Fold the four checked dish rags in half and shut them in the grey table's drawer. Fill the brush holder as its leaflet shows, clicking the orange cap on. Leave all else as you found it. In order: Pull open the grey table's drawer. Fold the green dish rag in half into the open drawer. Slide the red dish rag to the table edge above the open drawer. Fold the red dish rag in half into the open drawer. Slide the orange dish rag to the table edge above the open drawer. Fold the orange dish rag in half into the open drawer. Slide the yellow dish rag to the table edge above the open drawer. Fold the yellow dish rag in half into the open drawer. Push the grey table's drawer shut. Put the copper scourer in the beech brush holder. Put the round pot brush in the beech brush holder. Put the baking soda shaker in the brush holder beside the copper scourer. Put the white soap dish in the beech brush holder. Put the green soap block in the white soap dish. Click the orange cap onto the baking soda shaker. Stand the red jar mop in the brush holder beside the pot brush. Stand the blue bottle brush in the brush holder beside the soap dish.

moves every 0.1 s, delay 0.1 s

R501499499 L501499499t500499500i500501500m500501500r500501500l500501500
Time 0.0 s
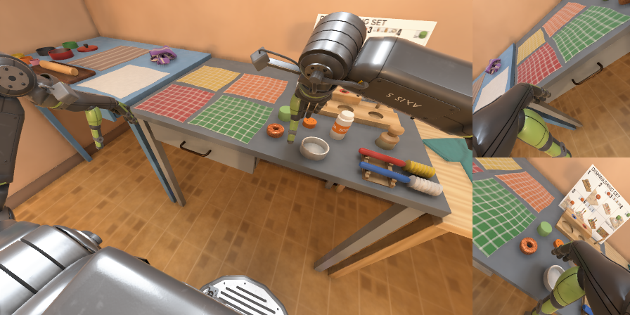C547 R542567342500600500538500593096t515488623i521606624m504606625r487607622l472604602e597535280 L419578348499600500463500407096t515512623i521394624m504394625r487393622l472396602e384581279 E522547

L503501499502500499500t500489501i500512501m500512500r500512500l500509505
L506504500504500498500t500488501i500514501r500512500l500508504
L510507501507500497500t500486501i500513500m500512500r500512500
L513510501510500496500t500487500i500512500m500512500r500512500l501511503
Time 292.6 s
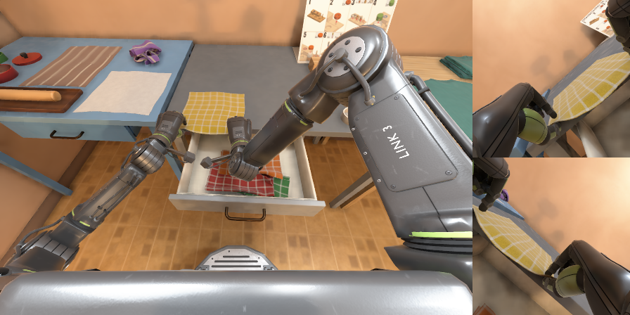C554 R499612362502574567488433573000t515537625i517553626m506543574r490540566l479539560e546531313 L452611367503574567482566427002t515468624i516446626m506456574r490459566l479461560e397605260 E500554

Rt501514495i502485495m500500498r500500499l500500499 Lt500496500i501505499
Rt503526489i505474488m500500497r500500497l501500497 Lt500496500
Rt504534483i507466481m500500497 Lt500495500
Ri507467482m500500497r500500497l501501497 Lt500494500
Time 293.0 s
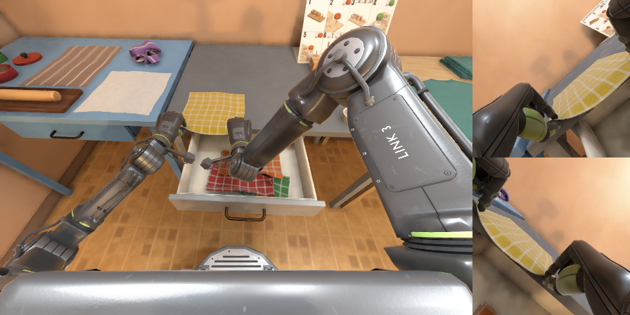C554 R499612362502574567488433573000t515538625i516552626m506543573r490540565l479539559e546532314 L452611366503574567482566427000t515465625i517450625m506456574r490459566l479461560e397605260 E500554

Rm500500497r500500497 Lt500493500
Rm500500497r500500497l500500498 Lt500492499
Rm500500497r500500497l500500498 L501499499t501490497i501508497l500500499
Rm500500497l500500498 Lt502479491i503520491m500500498r500500498l500500498
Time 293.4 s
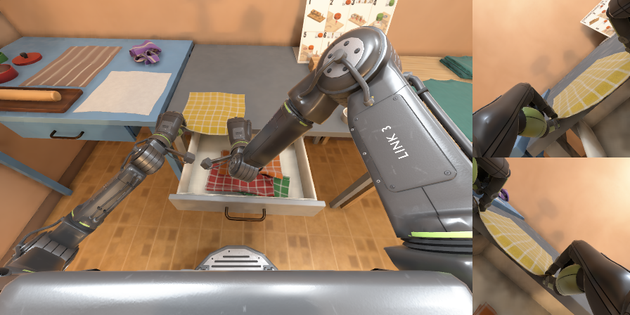C554 R499612362502574567488433573000t515539625i517552626m506544569r490540561l479540555e546532314 L452611366503574567482566427000t515462626i517449626m506456574r490459566l479461560e397605260 E500554

Rm500500497r500501497l500501498 Lt504469485i506530484m500500497r500500497l501500497
Rm500500497l500501498 Lt504467484i506532482m500500497r500500497
Rr500501498l500501498 Lm500500497r500500497l501499497
Rm500501498r500501498 Lm500500497r500500497
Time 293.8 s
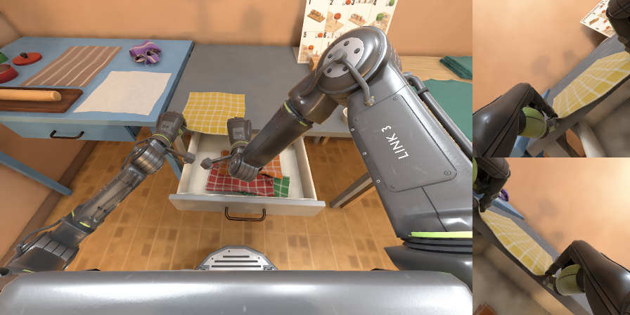C554 R499612362502574567488433573000t515539625i517552626m507544565r490541558l478541553e545532314 L452611366503574567482566427000t513460624i517450625m506456571r490460563l479461557e397606260 E500554

Lm500500497r500500497l500500498
Rm500501499r500501499 Lm500500497r500500497l500500498
Rr499502499 Lm500500497l500500498
R501499499 Lm500500497r500499498l500499498
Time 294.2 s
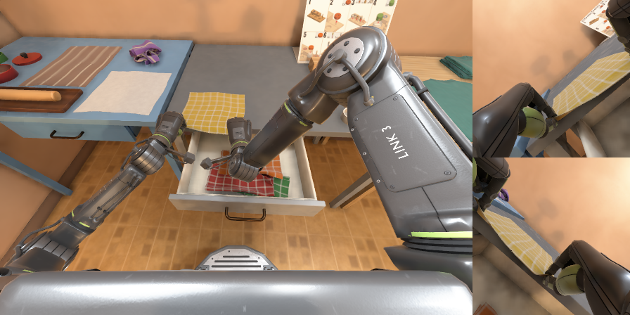C554 R499612362502574567488433573000t515539625i517552626m507545563r490542556l478541551e546532314 L452611366503574567482566427000t512459624i517451625m506456567r490460559l479460554e397605260 E500554

Lm500500497l500499498
Lm500499498r499499498
Lr499499499l500499499
Lm500499499
